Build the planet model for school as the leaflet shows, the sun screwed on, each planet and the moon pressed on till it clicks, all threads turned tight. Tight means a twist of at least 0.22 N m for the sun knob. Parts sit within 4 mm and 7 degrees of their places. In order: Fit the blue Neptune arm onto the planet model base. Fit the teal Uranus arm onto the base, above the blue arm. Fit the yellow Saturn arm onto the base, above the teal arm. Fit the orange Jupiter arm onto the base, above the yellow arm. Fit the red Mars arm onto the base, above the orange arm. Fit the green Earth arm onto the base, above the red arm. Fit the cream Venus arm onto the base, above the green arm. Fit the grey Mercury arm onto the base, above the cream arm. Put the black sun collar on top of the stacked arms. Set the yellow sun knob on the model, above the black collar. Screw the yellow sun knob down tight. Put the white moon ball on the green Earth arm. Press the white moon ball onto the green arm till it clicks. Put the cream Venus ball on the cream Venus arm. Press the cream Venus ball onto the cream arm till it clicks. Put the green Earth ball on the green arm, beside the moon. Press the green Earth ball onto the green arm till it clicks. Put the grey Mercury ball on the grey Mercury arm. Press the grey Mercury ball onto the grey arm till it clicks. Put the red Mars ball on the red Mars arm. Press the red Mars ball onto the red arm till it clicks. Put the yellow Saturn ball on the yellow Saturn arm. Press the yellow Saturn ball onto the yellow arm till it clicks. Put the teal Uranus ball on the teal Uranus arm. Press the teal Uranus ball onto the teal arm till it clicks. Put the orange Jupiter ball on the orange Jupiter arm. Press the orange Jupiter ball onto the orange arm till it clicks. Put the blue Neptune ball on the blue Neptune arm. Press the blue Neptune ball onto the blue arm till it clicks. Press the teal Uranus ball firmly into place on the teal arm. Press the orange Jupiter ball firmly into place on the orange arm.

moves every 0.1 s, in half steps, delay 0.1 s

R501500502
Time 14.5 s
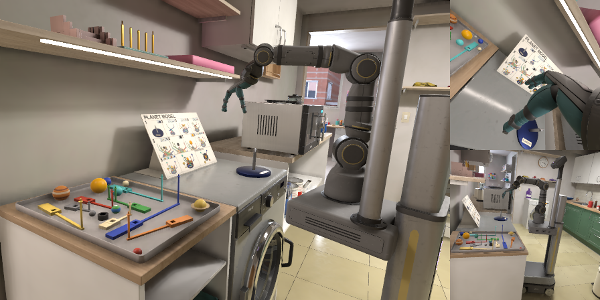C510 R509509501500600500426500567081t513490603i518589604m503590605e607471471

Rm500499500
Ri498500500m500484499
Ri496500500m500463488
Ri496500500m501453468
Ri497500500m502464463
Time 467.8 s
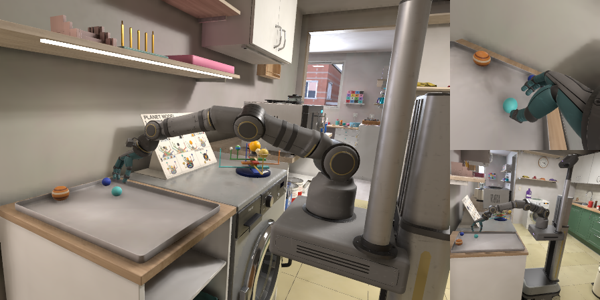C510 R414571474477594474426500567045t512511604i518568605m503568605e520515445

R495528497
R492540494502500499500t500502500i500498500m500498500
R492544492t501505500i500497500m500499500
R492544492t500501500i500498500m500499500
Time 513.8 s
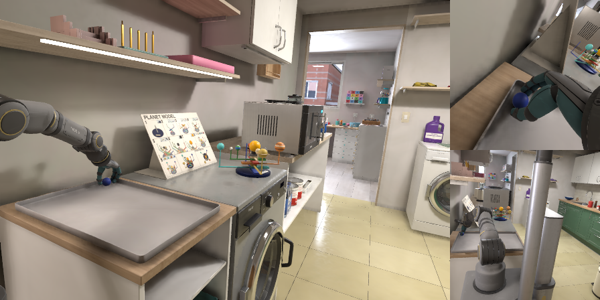C510 R393581496471594519554499584038t513514604i518565606m504565605e384514389

Rm500495500
Rt500504500i500496500m500495500
Rt500503500i500496500m500495500
Rt500503500m500495500
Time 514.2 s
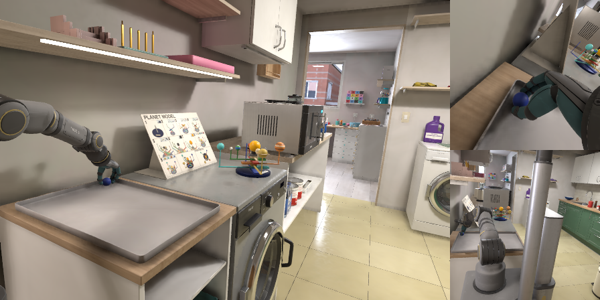C510 R393581496471594519554499584028t513518604i518559605m504558605e384514389

Rt500499500i500501500m500495500
Rt500501500i499500500m500500499
Rt500506499i500497499m500500499
Rt500511498i500494499m500499499
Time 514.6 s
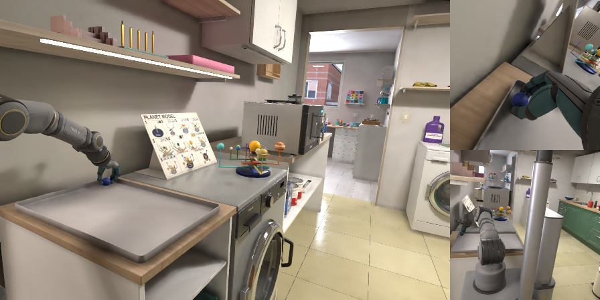C510 R393581496471594519554499584027t513518604i518559605m503557605e384514389

Rt500508499i500496500
Ri500495500m500497500
Ri499494499
Rt501507498i499493498m500496499
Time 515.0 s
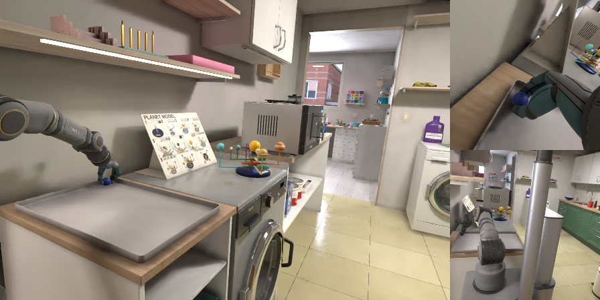C510 R393581496471594519554499584025t513520604i518558606m503557605e384514389

R498500501t501508498
hold
Rt501509499
Ri500494499
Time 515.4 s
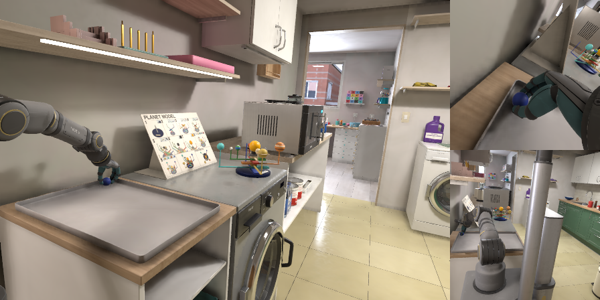C510 R393581496471594519554499584025t513519604i517558605m503556605e384514389

Rt501510498
R498494501
R498484501
R498462501i500493498
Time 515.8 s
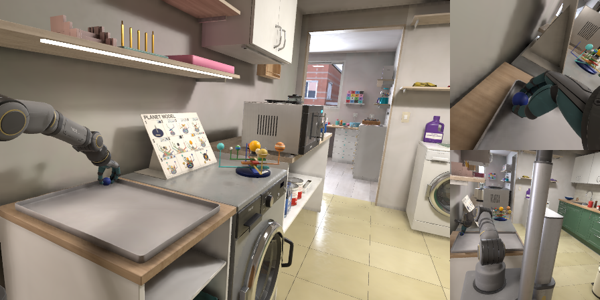C510 R392580496471594519554500584025t513520604i517558605m503556605e383514389

R499434498
R500400500t501510498
R500370500
R498354501t501511498m500497499
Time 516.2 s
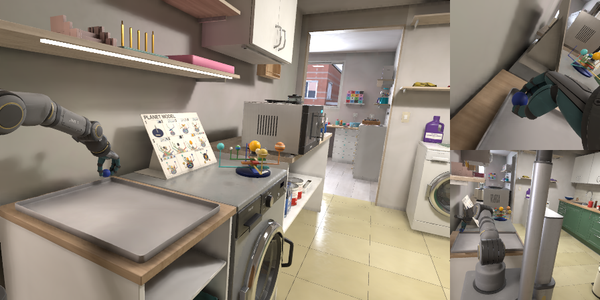C510 R393567496471594519554499584024t513520604i518558605m503556605e383509387

R498352499
R496372499
R498402499
R498436501
